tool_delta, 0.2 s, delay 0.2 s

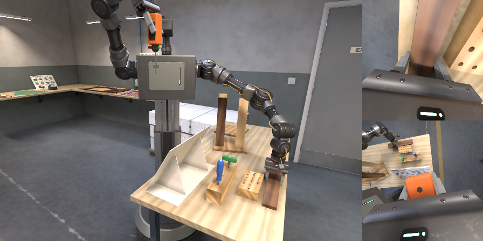R -93 -97 822, 39 90 -18, -41 0 -91, 42. L 496 621 908, 0 100 0, -88 0 48, 60. Base. Camera 636, 0 30 95, 100 -1 0

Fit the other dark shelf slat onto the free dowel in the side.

R500500499500500500490 L500500480500500500490 B500500500
